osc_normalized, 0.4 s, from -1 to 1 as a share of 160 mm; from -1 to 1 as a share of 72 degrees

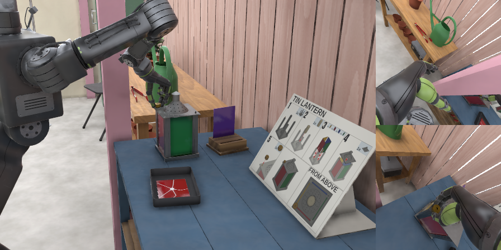R 488 -87 987, 0 0 -100, 100 0 0, 18, tips 16 30 124, 24 64 125, 6 63 125, -10 43 56, -22 42 51. L 327 325 1132, 31 -83 -46, -79 -49 37, 96, tips 15 12 123, 21 -106 124, 4 -106 125, -13 -107 122, -28 -104 102. Base. Camera -386 -1243 1427, 62 70 -34, 75 -66 0

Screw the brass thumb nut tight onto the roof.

[-0.007, -0.001, -0.006, 0.003, 0.001, -0.318, 0.94, -0.002, 0.035, -0.011, 0.000, -0.007, -0.001, 0.001, -0.006, -0.003, 0.000, 0.000, 0.000, 0.000, 0.000, 0.000, 0.002, 0.003, -0.001, 0.000, 0.000, 0.000, -1.00, 0.000, 0.000, 0.000, 0.000, 0.000, 0.000, 0.000, 0.000, 0.000, 0.000, 0.000, 0.000, 0.000, 0.000, 0.000, 0.000, 0.000, 0.000]
